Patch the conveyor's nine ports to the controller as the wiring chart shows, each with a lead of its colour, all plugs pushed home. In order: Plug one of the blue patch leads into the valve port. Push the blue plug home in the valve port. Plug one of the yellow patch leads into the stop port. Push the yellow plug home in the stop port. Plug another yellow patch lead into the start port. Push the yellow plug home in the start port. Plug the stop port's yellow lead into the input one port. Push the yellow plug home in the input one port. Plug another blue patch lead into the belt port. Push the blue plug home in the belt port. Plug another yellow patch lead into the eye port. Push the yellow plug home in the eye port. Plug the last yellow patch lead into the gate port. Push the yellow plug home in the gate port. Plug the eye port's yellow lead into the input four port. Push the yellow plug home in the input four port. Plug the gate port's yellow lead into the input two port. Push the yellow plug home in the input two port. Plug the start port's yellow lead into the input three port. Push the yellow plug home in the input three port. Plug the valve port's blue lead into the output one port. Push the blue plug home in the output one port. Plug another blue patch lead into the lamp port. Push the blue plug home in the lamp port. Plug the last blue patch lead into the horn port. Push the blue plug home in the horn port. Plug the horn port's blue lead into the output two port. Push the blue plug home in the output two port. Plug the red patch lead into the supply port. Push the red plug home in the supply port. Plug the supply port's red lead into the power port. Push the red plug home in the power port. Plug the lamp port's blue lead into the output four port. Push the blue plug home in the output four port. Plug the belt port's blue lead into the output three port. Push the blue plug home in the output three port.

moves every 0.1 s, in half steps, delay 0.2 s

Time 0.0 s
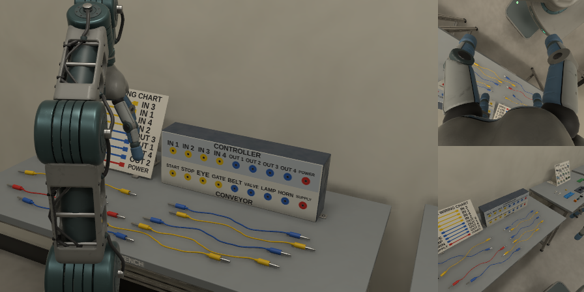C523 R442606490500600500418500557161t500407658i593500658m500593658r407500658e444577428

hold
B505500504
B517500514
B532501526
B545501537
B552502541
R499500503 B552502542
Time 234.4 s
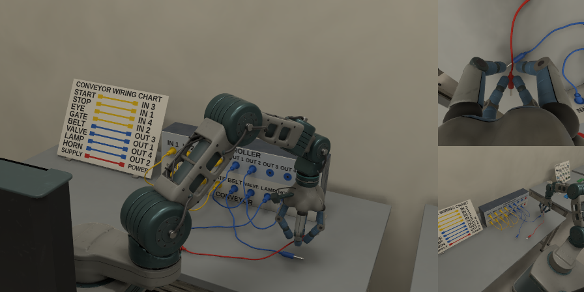C523 R560692549499600500522500598025t500474657i526500657m500518659r481500659e508597506

R510500596502440499500
R512508580502458499500
R515516572499474498500
R517520560499486498500
R516520548
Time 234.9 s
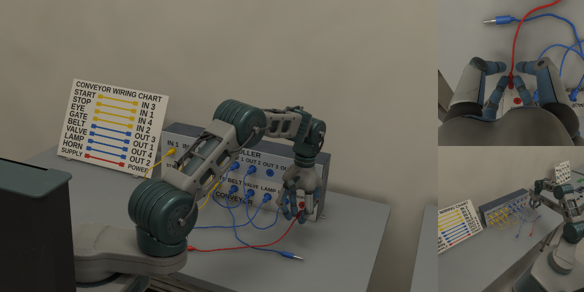C523 R563692574499600500470500595025t500474657i526500657m500518659r481500659e513606525

R511512526
hold
hold
hold
R493508505502502499500
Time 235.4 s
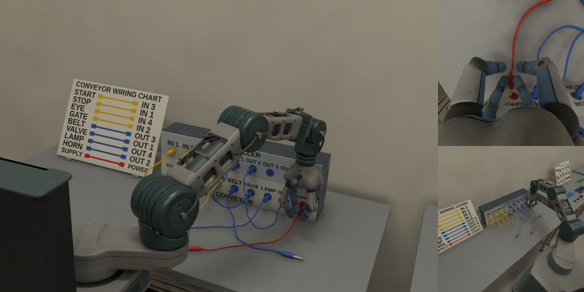C523 R566695583499600499466500594025t500474657i526500657m500518659r481500659e516613534

R487514510504504498500
R490510513
R498504512e503512507
R505502511
R506500510
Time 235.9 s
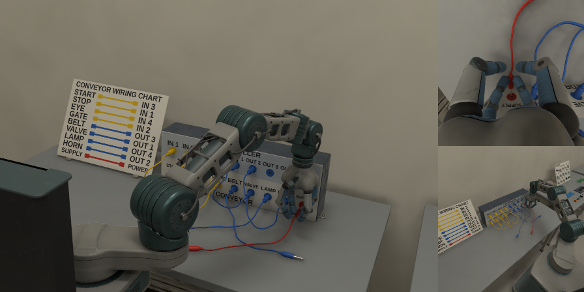C523 R564697585500600501467499595025t500474657i526500657m500518659r481500659e515613534

R505498511
R502500510
R504500509
R504500509
R505500511
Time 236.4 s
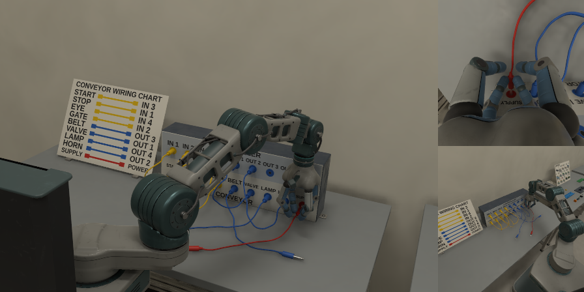C523 R565697587500600501467499595025t500474657i526500657m500518659r481500659e516615537

R505500513
R505500513m500497497r505500497
Rm500496497r507500496
Rr508500496
Rm500492495r511500494
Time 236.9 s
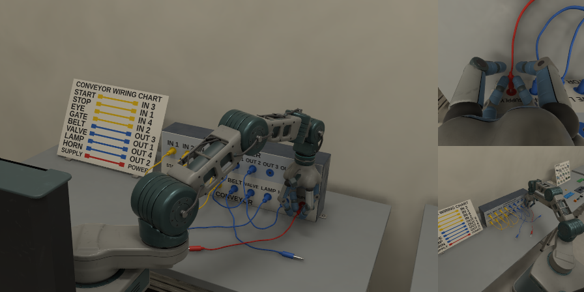C523 R566697589500600501468499595026t500474657i526500657m500519659r481500659e516617538

Rm500493497r509500496
R501500502m500498499r503500499
R499500498501500497500t500499500i501500500m500501500r499500500
R497508493514500492500t500496500i504500500m500503500r497500500
R495514487527498487500t500497500i503500500m500504500r496500500
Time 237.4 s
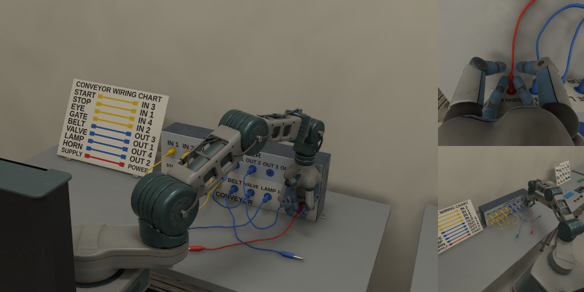C523 R566697589500600501467499595027t500474657i526500657m500519658r481500659e516617538

R495512487535498485500t500501500i500500499
R498510494535498485500t500502500i499500500
R498504501524500490500t500501500
hold
hold
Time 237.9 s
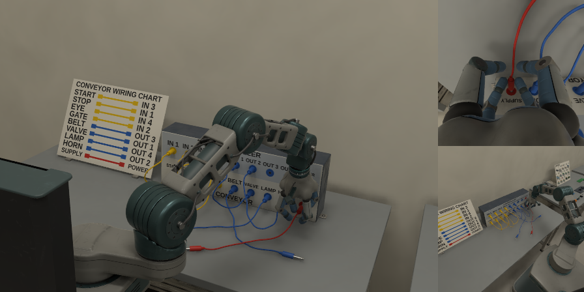C523 R566699588512596525465481592032t500473657i528500657m500524658r476500659e513610524

hold
Rt500505500i495500500m500493499r508500498
R499498498498498501500t500512500i488500500
Rt500512500i488500500m500498499r503500499
Rt500500499i498500498m500493497r507500497
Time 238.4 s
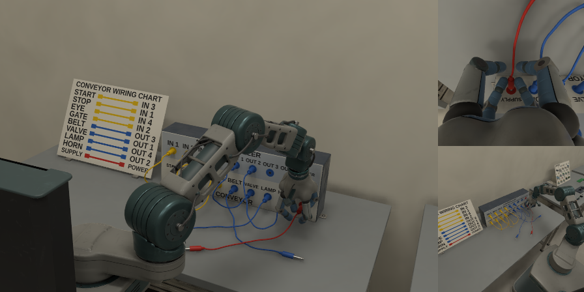C523 R566699588513595527465479591028t500476657i526500657m500522658r478500659e512609522

R500500500t500509494i484500491m500476489r525500489
R501500502t500517490i473500483m500464481r537500480
R502500506t500523486i466500476m500458471r544500470
R504500509m500457469r545500468
R505500513t500515491i473500481m500459472r542500471
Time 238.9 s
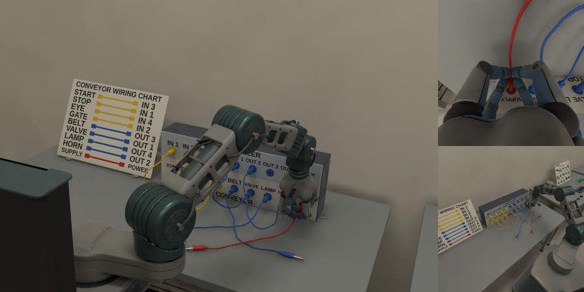C523 R566699588512596526465479591010t500489653i513500654m500518658r481500659e512609522

R506500515t500514491m500460472
R507498517r541500471
R508500518t500513492i474500482m500461473r541500472
R508500518m500461474
Ri475500483r540500473
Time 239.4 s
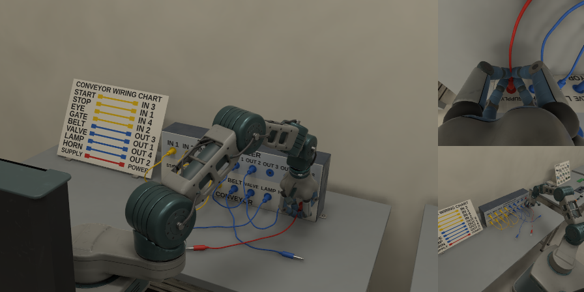C523 R566699589512596526465480591009t500490653i512500654m500518658r481500659e513610524

hold
Rt500512492m500462474
Ri476500483
Rm500462475r539500474
hold
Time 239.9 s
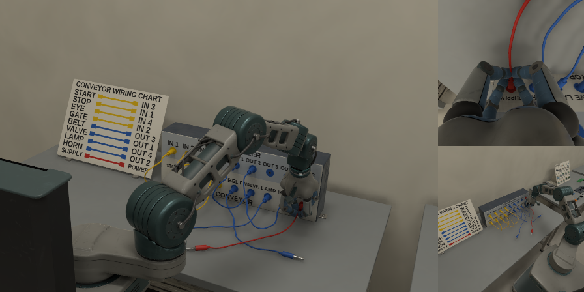C523 R567699590512596526465480591009t500490653i512500654m500518658r481500659e513610525

hold
hold
Rr540500473
Ri475500483m500462474
hold
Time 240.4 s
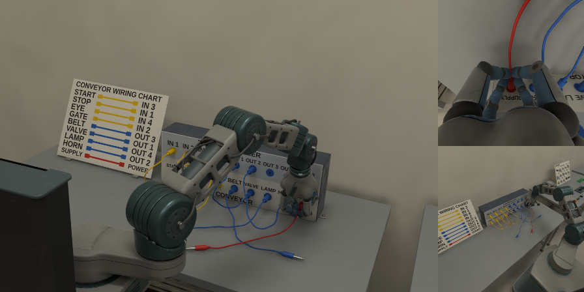C523 R567699590512596526465480591009t500490652i512500654m500518658r481500659e513610525

R505500511t500513492m500461474
R506500515
R508500518
R509500522i474500482e505516511
hold
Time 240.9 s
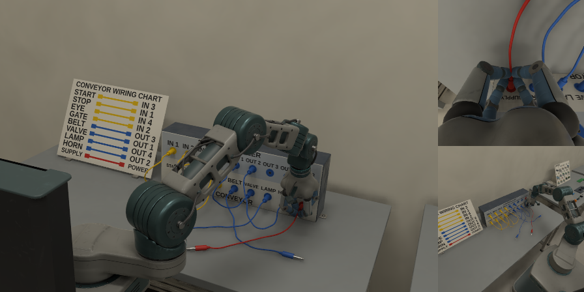C523 R567699591512596526465480591010t500490653i512500654m500518658r481500659e513610525

hold
R507500517
R506500515
R503500507t500509495i480500487m500469480r533500479
R499500498t500497501i496500497m500487492r514500491
R491492480t500486504i511500503m500504498r496500498
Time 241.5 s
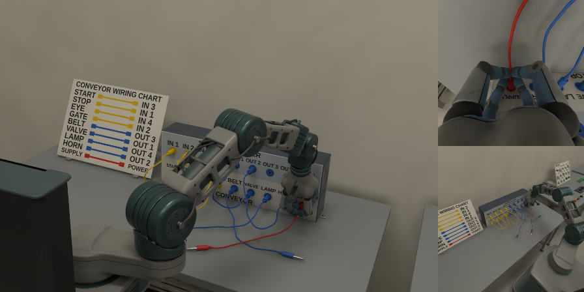C523 R567699591512596526465480591010t500490653i513500654m500518658r481500659e514612525

R481480460t500484504i514500503m500508499r493500498
R471462436t500487503i514500503m500508499r494500498
R467448427t500495501i507500501m500505500
R469452431498490501500i502500500r498500500
R473460440497476503500t500501500i499500500
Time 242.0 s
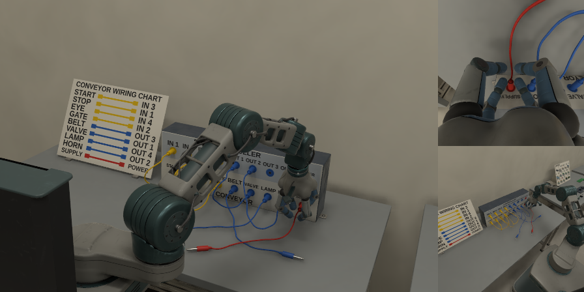C523 R564695584513596527464479591032t500474657i525500657m500525657r475500657e510605518

R473466446493460505500m500499500
R472470444491448504500r501500500
R455476445490438502500e486486461
R433484448489430500500e474486463
R411496459489424500500
